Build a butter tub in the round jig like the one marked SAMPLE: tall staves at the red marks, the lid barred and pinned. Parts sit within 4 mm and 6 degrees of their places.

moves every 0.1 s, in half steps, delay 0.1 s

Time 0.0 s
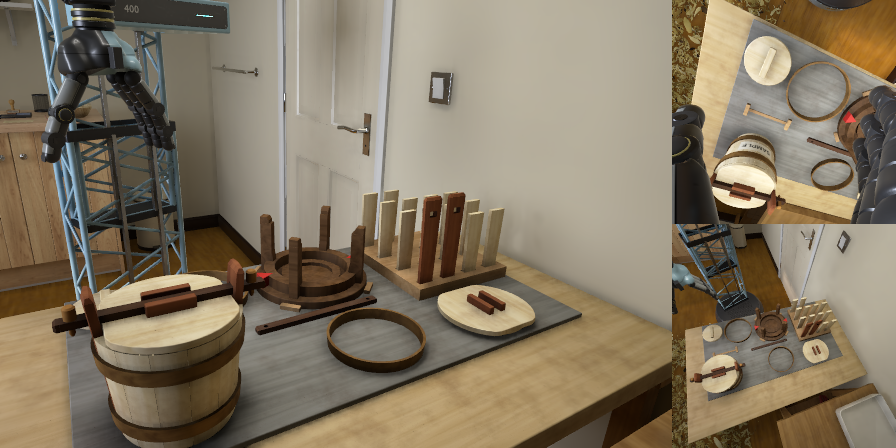C520 R408537450500600501564500577152t500408676i530590678m500590678r470590678e387360487

hold
B505500501
B516500501
B531500501
B546500502
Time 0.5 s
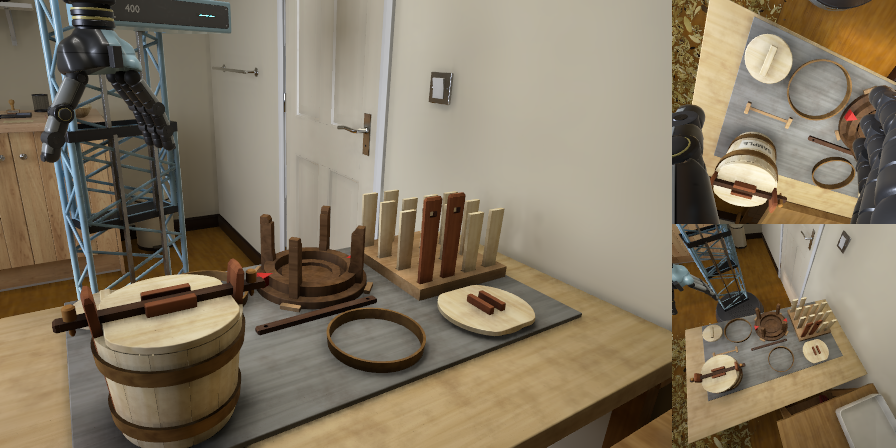C520 R410536448500600500564500577152t500408676i530590678m500590678r470590678e388360486

B556500503
B561500501
B560500500
B556500499
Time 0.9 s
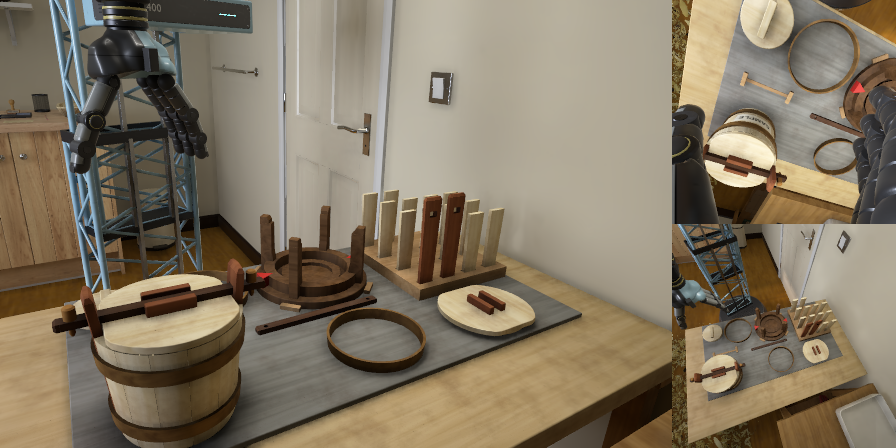C520 R429537433500600501564500577152t500408676i530590678m500590678r470590678e406360472

B547500499
B534500499
B519500499
hold
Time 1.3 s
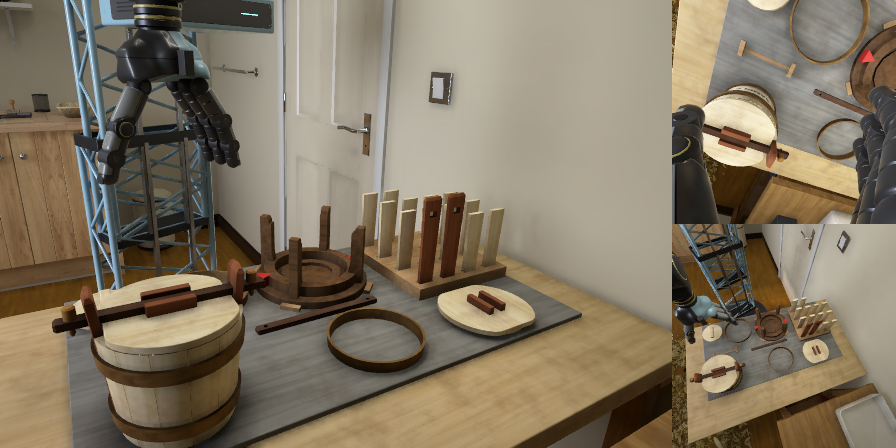C520 R444537421499600501564500577152t500408676i530590678m500590678r470590678e421360460

hold
hold
hold
R498504501t500501500i500499500m500499500r500499500
